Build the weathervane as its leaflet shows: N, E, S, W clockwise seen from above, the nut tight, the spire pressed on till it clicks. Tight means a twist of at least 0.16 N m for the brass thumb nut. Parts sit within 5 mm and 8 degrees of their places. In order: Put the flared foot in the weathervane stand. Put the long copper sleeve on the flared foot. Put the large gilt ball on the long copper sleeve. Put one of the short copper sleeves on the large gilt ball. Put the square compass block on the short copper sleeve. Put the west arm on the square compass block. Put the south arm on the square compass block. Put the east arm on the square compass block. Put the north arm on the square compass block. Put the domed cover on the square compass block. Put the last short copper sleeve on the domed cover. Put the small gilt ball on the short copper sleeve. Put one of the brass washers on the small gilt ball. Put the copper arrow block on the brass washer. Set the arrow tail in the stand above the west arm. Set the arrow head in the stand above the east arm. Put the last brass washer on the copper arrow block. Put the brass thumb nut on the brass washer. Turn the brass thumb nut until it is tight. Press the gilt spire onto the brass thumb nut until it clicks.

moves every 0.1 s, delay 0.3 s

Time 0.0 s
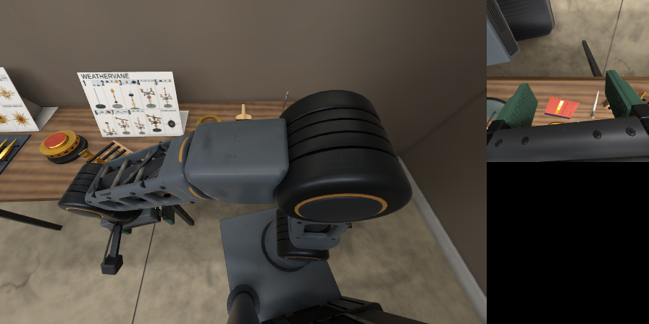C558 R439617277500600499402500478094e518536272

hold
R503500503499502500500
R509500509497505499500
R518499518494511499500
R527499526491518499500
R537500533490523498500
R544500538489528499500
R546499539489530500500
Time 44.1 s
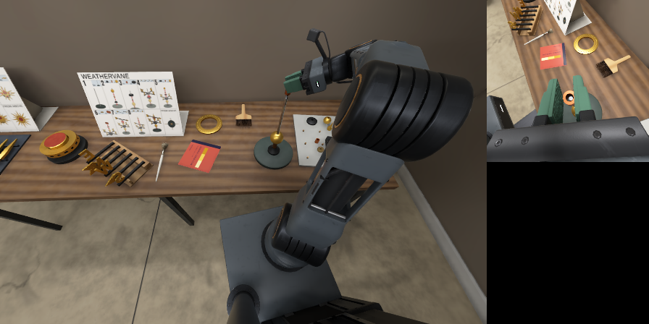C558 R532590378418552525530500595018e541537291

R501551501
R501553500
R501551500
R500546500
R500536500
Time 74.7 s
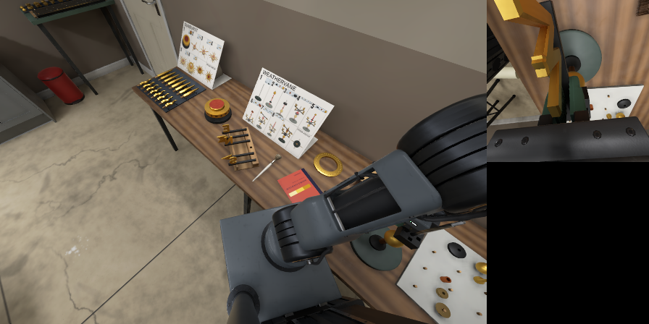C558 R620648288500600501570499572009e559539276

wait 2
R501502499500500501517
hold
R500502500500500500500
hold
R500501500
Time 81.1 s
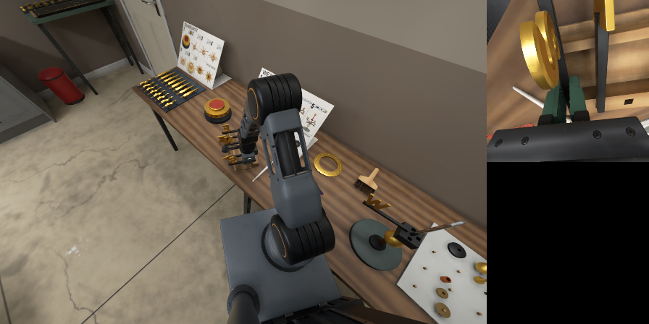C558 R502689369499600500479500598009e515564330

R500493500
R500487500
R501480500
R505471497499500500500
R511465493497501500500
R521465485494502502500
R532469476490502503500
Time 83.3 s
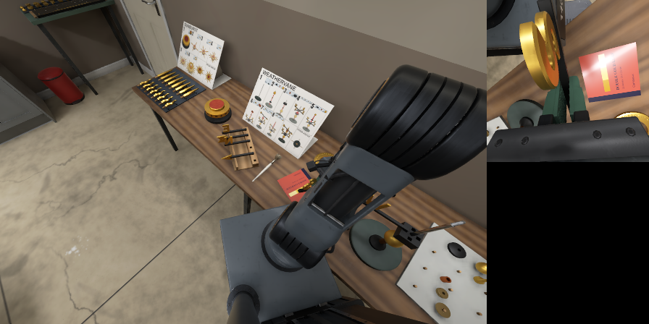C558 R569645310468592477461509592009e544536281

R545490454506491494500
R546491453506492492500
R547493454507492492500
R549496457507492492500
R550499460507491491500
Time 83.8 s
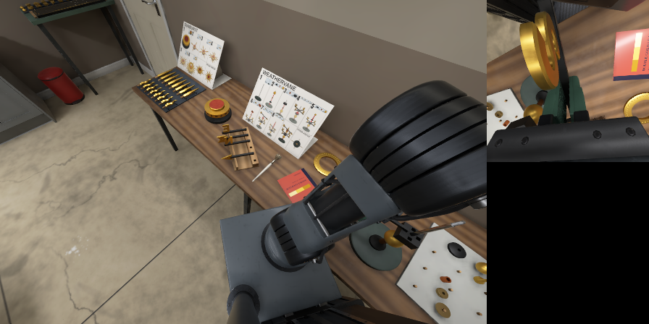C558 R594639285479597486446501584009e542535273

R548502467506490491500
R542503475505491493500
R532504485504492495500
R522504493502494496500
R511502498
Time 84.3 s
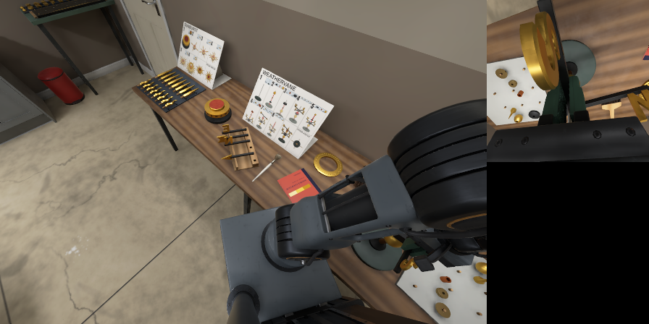C558 R620638264495600498433498575009e555537269

R504500499500499499500
hold
hold
R498501502
R495501504
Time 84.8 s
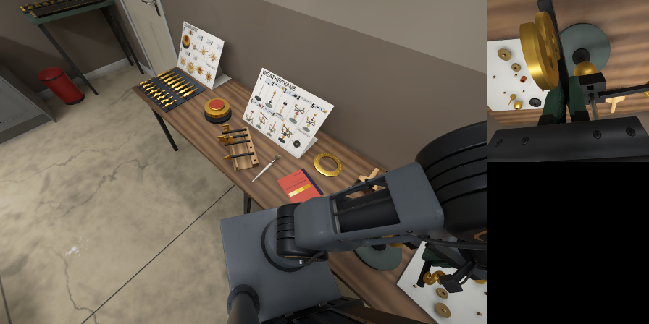C558 R628639260500600501428499569009e559539268

R492502507
R489503509
R488504509
R489504508500499500500
R493505505
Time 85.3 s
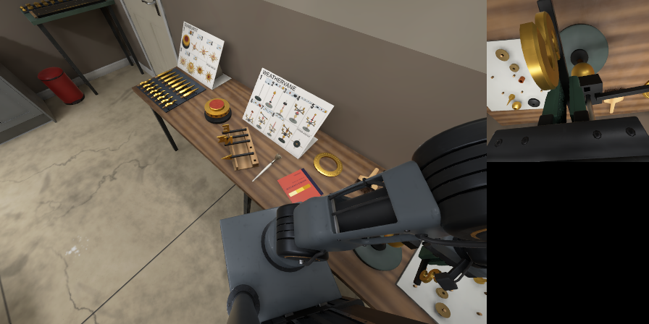C558 R625640263500600501428500570009e557538269

R496506503
R499506502
R500505501
R500504500
hold
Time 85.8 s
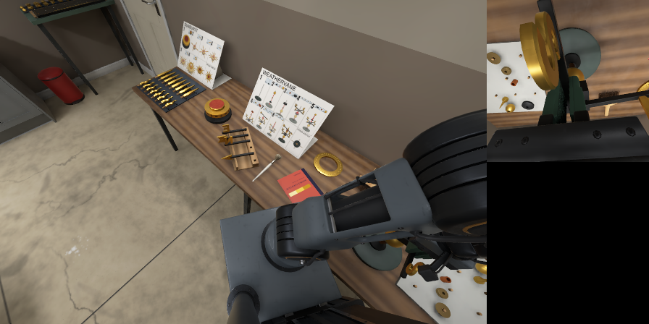C558 R621643266500600501428500569009e556538269

R500501500
hold
hold
hold
R500504500
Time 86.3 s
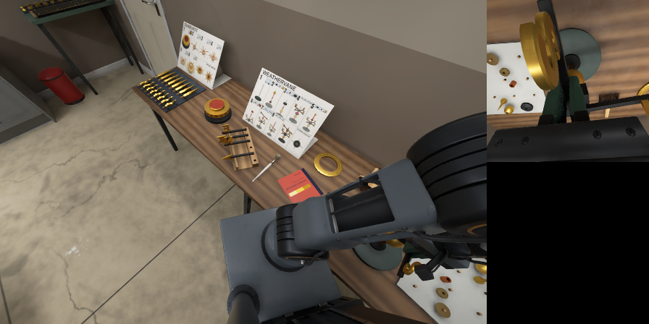C558 R621645266500600501428500569009e557538269

R500508500
R500510500
R500509500
hold
hold
hold
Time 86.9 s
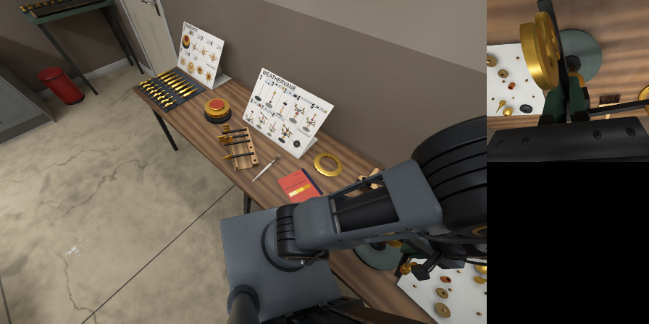C558 R621648266500600501428500569009e560539269

R500501500500500500517
hold
hold
hold
hold
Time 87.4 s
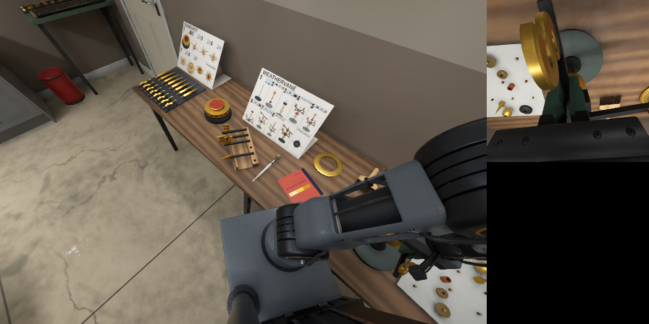C558 R621649266501600501428500569009e560539269

hold
hold
hold
hold
hold
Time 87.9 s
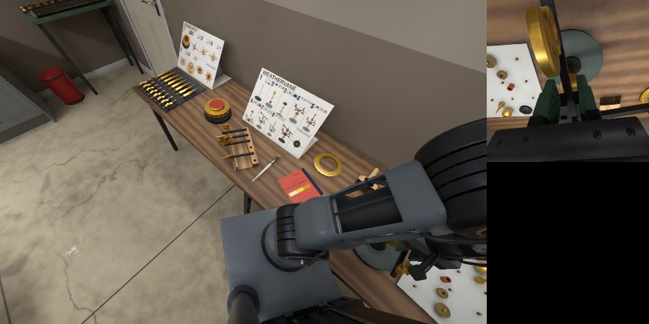C558 R621649266500600501428500569026e560539269

R499496500
R499490499
R497481497
R495472497500500500506
R488467502500501502500
R482465510500502504500
R475472523500502508500
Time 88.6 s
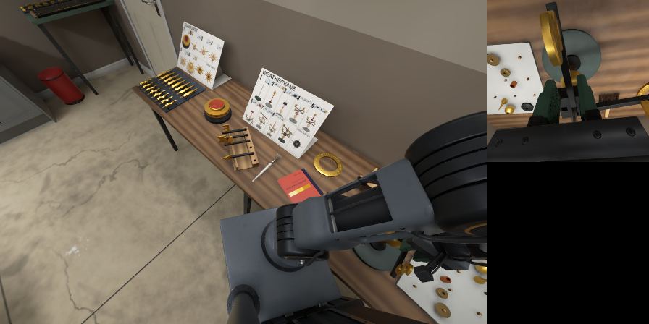C558 R619641265500600501428500569026e553537269

R470483535499502511500
R466494544497503514500
R463502548496503517500
R463507550495503517500
R464510550494503516500
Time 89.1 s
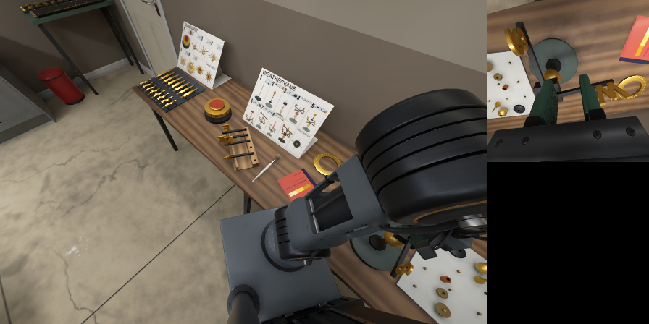C558 R605628279485599499431490572032e540535272

R463511550492503516500
R464512550491504514500
R464512550490504512500
R464512549489504510500
R465512549489503506500
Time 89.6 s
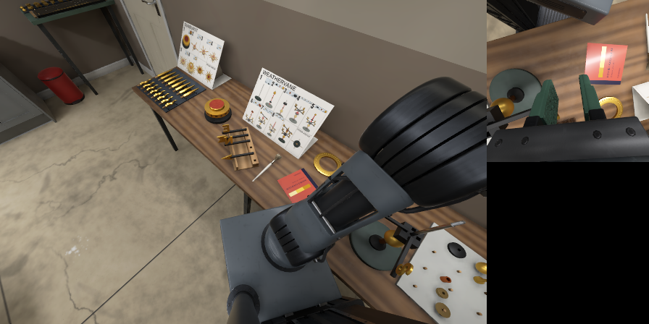C558 R585633307457589487440482578032e548536280

R464513549489503503500
R463513548489502501500
R464514547489502498500
R464515547491501495500
R463515547492501493500
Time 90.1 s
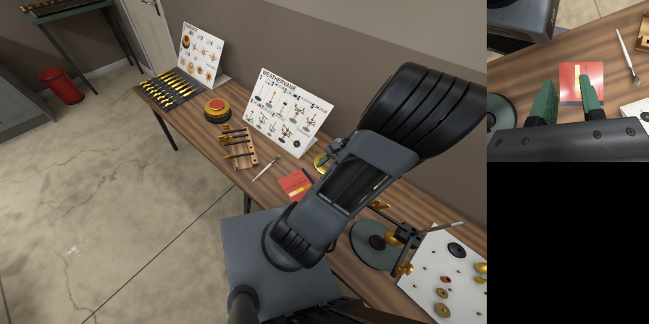C558 R564640334447580470445495584032e553542298

R463516546493501491500
R463517547495501490500
R462518547497501489500
R462519546499501487500
R462520546501502487500
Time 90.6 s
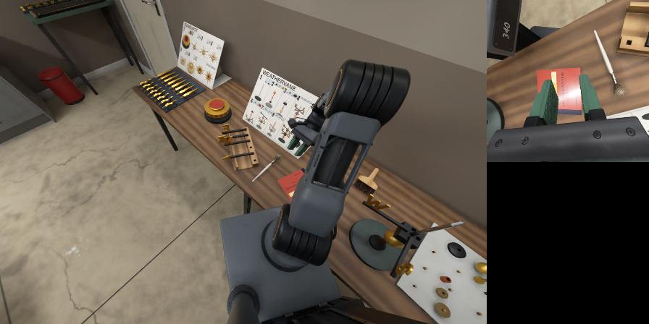C558 R544648359459581458447516583032e547552318

R462521546503503487500
R461522546505504487500
R461522546507504487500
R461522546510505488500
R461522546512506489500
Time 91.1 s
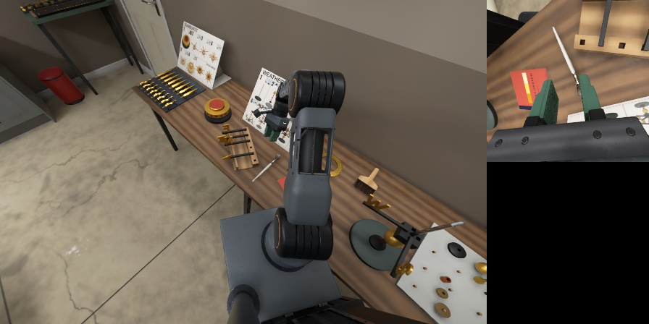C558 R523658384478589461456527586032e533565333

R460523546514507490500
R460523545515507491500
R463521540515507493500
R468517533514506496500
R476512524512505498500
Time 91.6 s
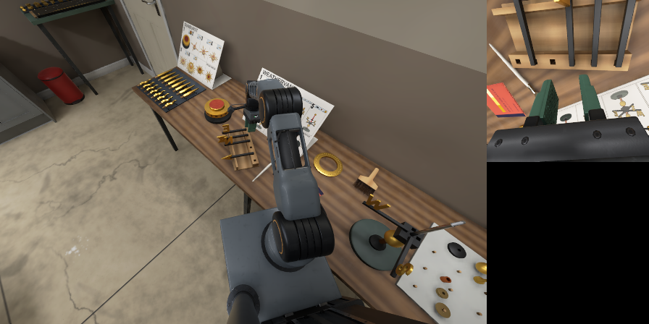C558 R501670409495598482471515594032e519584342

R485508515508503499500
R492505508504501499500
hold
hold
hold
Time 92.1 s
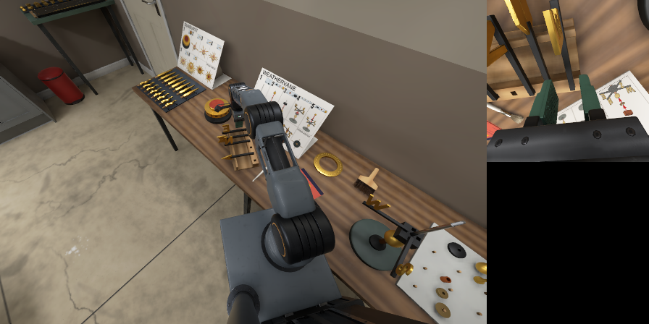C558 R490676420499600499479500598032e513594344

R500504499
R500509499
R500516499
R500521500
R500522499
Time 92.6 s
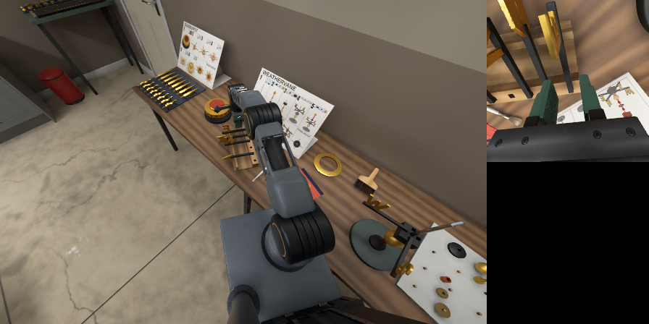C558 R490678420499600500479500598032e512595345

R500519500
R500513500
R500508500
hold
hold
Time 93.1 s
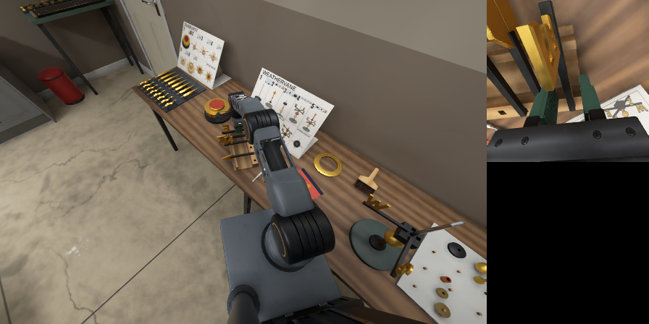C558 R490688420499600500479500598032e512602346

R500500500500500500468
hold
hold
hold
hold
hold
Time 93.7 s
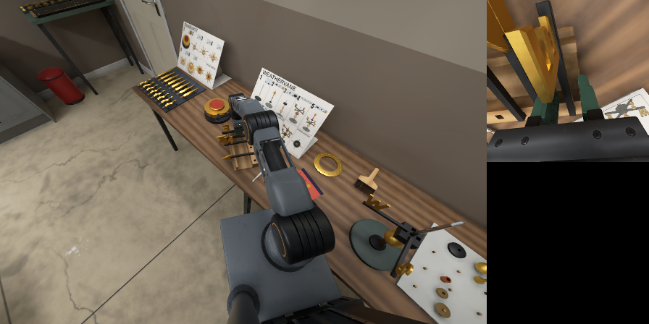C558 R490689420499600500479500598020e512603346

hold
hold
R500497500
R500493500
R500486500
R501480500
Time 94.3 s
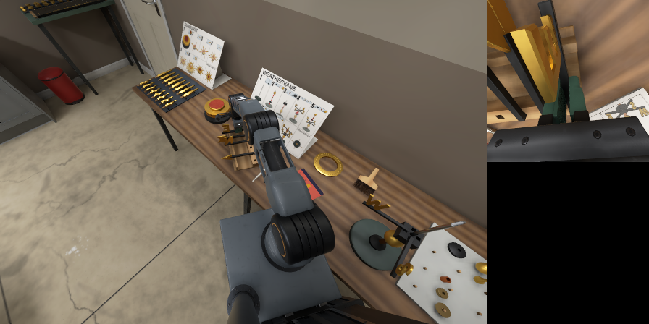C558 R490689420499600500479500598009e512602346

R505472497499499500500
R510465493497497500500
R520464485494493500500
R531469478491489499500
R542475470488485500500
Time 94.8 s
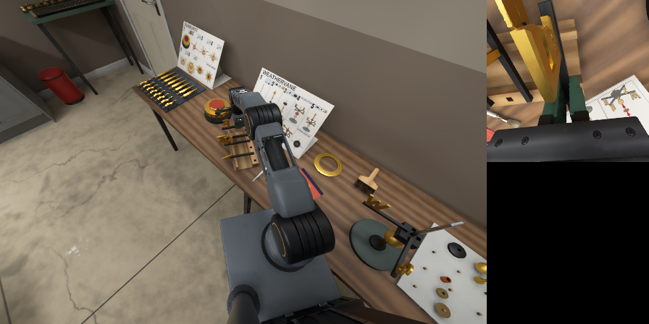C558 R492676419499600498477502597009e513592344

R549481464487482502500
R551484461487480504500
R551485460489480505500
R551485459491480507500
R550486459492480508500
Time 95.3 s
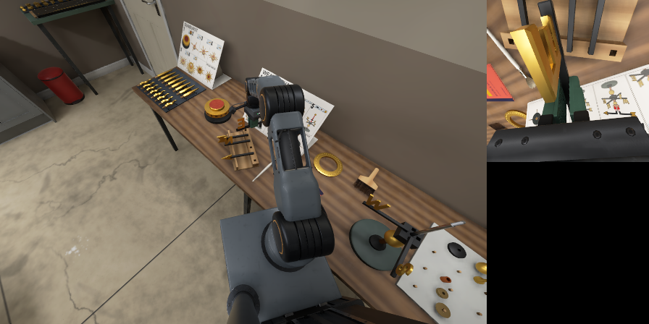C558 R515662402500598479449518584009e524573338

R549487459494480509500
R549488459496480510500
R550489459497481510500
R549491460499481510500
R549492460500482510500
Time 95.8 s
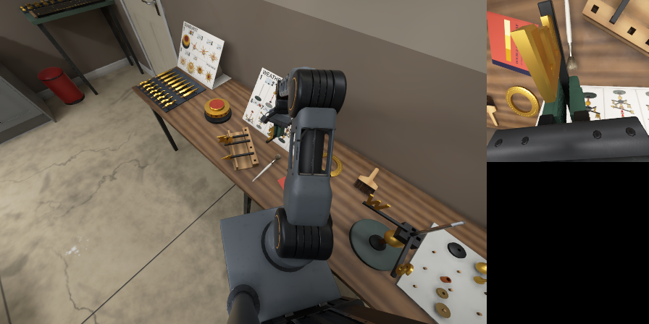C558 R543655380494594467419515557009e538558327

R549492460501482510500
R550493460501482510500
R551495460502482509500
R550496460503483509500
R550495461504483508500
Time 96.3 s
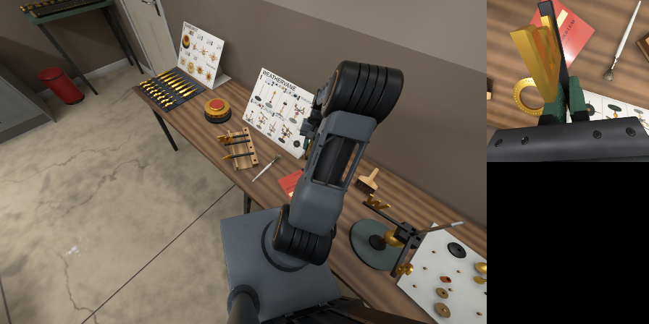C558 R570650358488593466403497525009e551549314

R551495461504483508500
R550496461505484507500
R551496461506483506500
R550496460506483506500
R550496460507483505500
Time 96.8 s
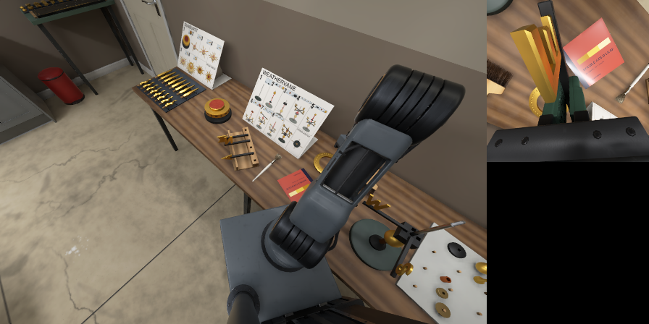C558 R598647337483594470402480493009e561547302

R550495460508484503500
R549495458508484502500
R548495457509483501500
R546495455509483499500
R543495453509484497500
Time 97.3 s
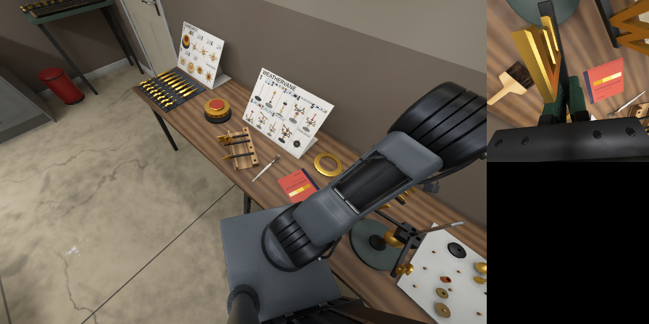C558 R625645314483596479412476460009e572548292

R537494449509485495500
R530493447509486494500
R517493450508490493500
R507494456506493494500
R500496469504496496500
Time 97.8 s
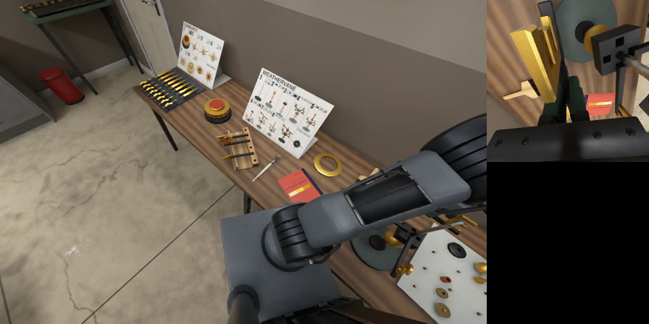C558 R647642288493600494427490433009e577549278

R497498482503498498500
R498499491
R499499497500500499500
hold
hold
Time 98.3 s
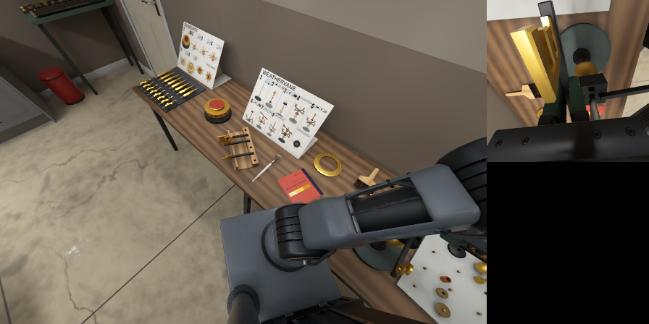C558 R648640272500600502431501427009e574546271

R499500498
R496501496
R493502493500501500500
R491502490
R490503490
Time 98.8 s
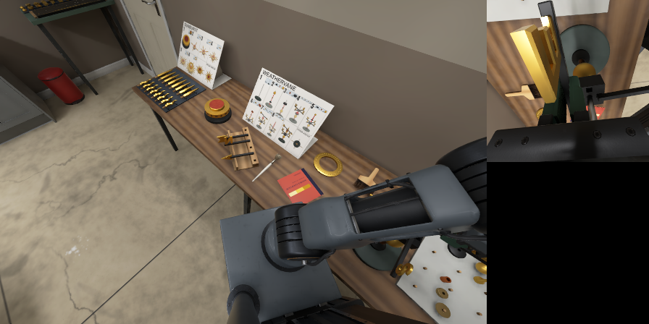C558 R647640271501600501431501427009e573546271

R491504491
R494505494
R497506497
R499506499
R500505499
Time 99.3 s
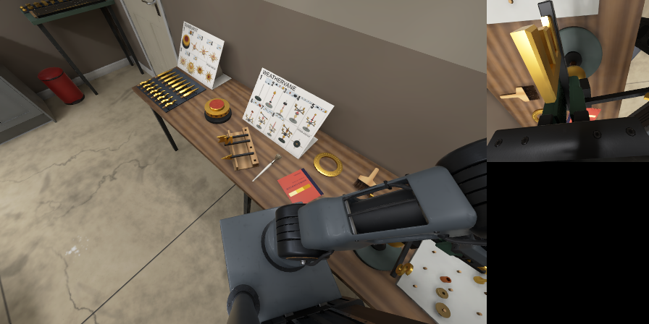C558 R643642267501600501431501428009e571544269

R500504500
R500505500
hold
hold
hold
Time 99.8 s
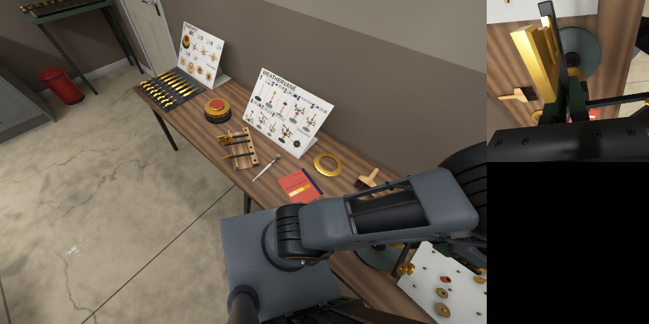C558 R643643267500600502431501428009e572545269

hold
hold
R501505501
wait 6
R501505500
hold
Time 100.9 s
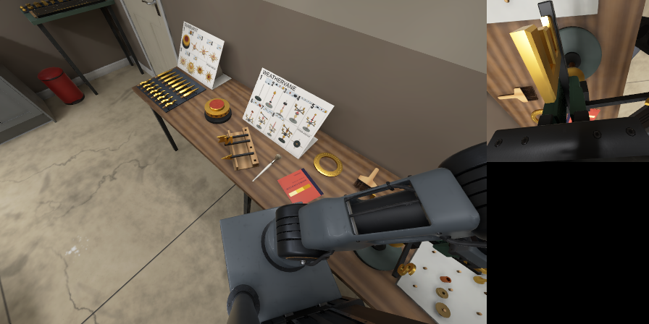C558 R643643267499600502431501428009e573545269

hold
R500503500
R500502501
hold
R501502500
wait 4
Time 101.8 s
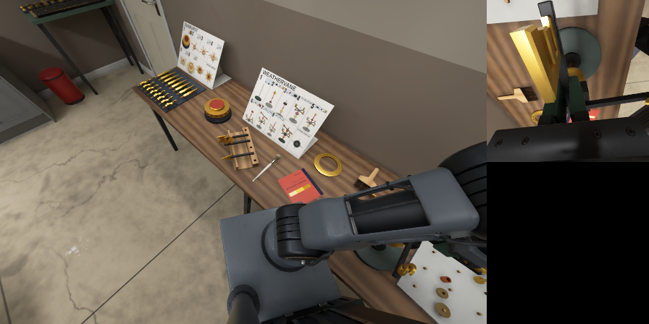C558 R643643267500600502431501428009e572545269

hold
R500503500
R500504500
hold
R500505500
hold
hold
R500503500
hold
R500502501
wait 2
R501502500
R502502499
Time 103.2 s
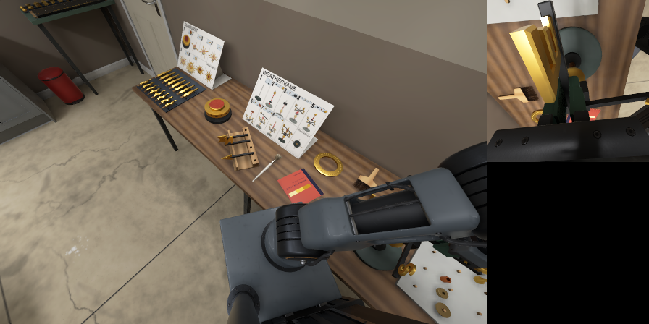C558 R643643267500600502431501428009e572545269

hold
R501502500
R501501502
R500501502
R499501500
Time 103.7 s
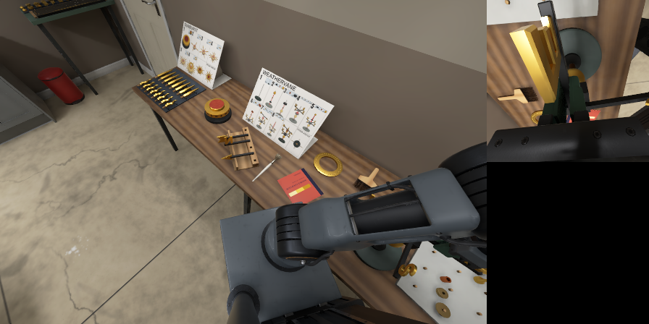C558 R643644266500600501431501428009e573545269

hold
R499501500
hold
R500501501
hold
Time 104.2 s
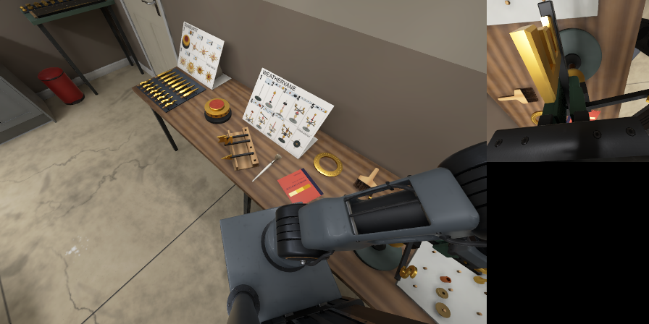C558 R643644266501600501431501428009e572545269

R500502501
hold
hold
hold
R500504501
R500508501
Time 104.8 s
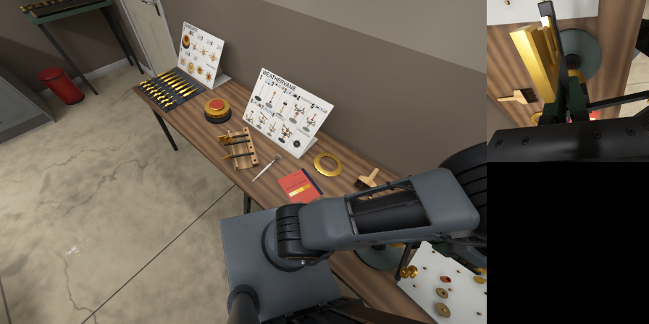C558 R643645266500600501431501428009e573545269

R500511501
R500510501
hold
R500502500
hold
hold
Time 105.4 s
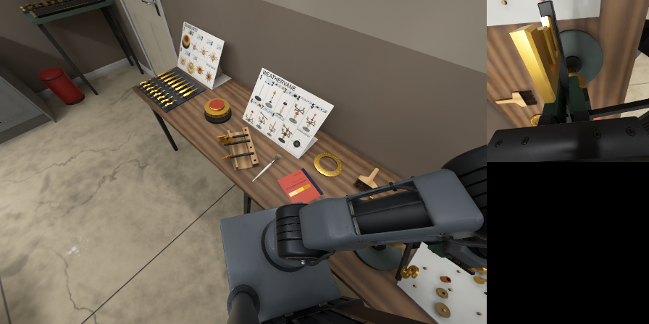C558 R643649266500600501431501428009e575547269

R500501500500501500517
hold
hold
hold
hold
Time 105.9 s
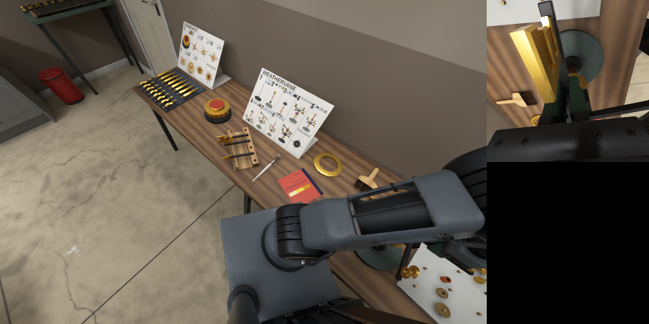C558 R643649266500600501430501428014e575547269

hold
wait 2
R500495500
R501490499
R504481498
R507472498500500500506
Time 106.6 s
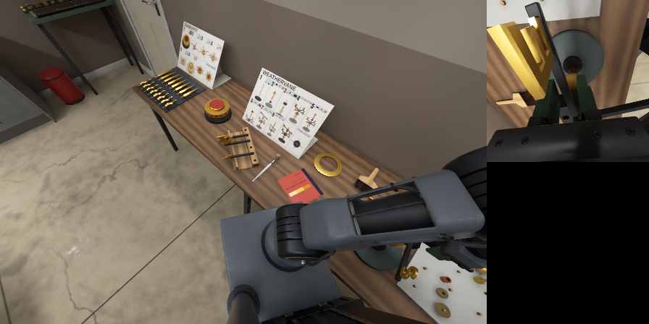C558 R643648266500600501430501428026e574546269

R510470506500503501500
R512473517500507503500
R510484533500511504500
R505496546498515505500
R494505554495518506500
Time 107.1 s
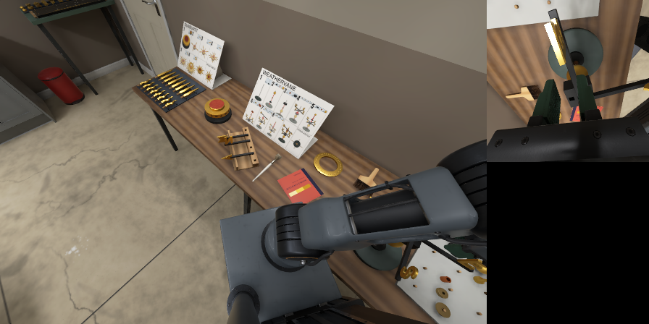C558 R647634269498600501427500432030e572545270

R484512557493519506500
R473515555492518505500
R466515550490518503500
R459515546489518502500
R454514543490517501500
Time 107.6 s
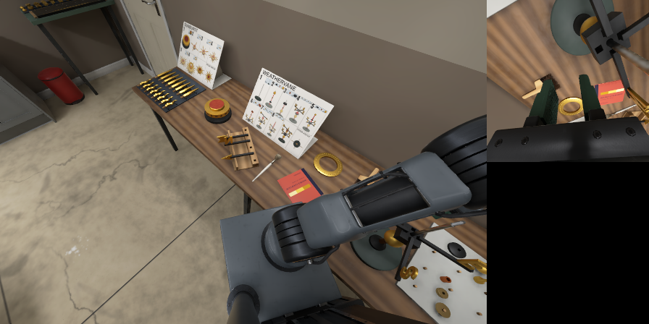C558 R641638298487599493410486460032e575548282

R451513539491517500500
R449513537491517499500
R449513536492516499500
R448513536493516498500
R448514535493517496500
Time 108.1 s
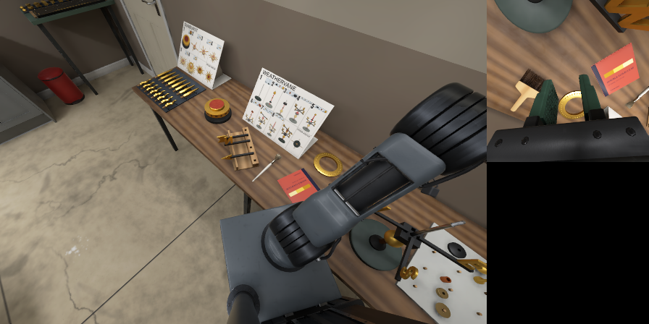C558 R616645322482596478402480495032e568547294

R448514535494518495500
R448514536496518495500
R448514536496518494500
R449514536497518494500
R449514537498518493500
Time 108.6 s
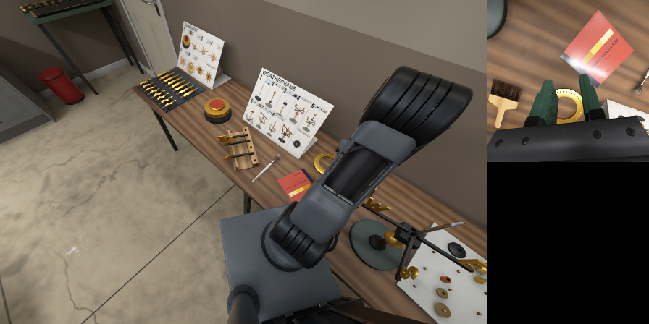C558 R586653342481594472405490529032e559547305

R449513536498518492500
R448514536499518492500
R448514537501518492500
R448514536502518492500
R447514536503518493500
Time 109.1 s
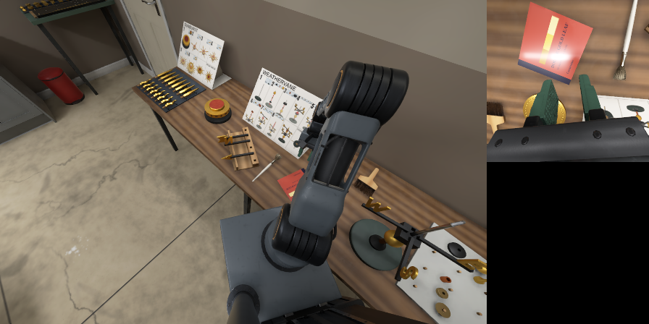C558 R557661361486595472420506560032e547552318

R447514536504518493500
R447513535505518492500
R447513535507517493500
R446514535508517494500
R447513535509517495500
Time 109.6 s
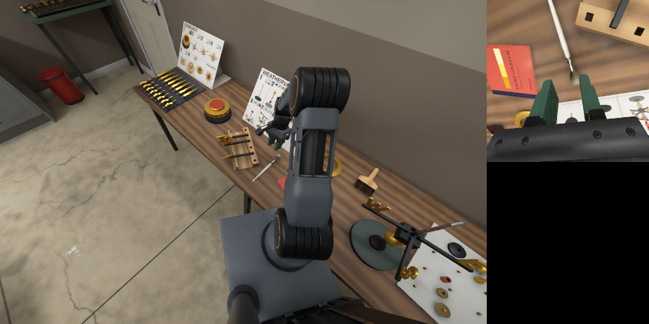C558 R528668380493598480446514583032e532560329

R451511531510515496500
R458509526510513498500
R470506518507510499500
R482504512505506500500
R492502506
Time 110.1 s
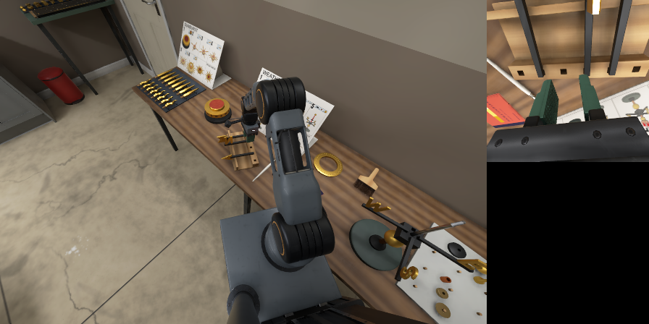C558 R500675397499600496474504596032e517570335

R498500503
hold
hold
hold
hold
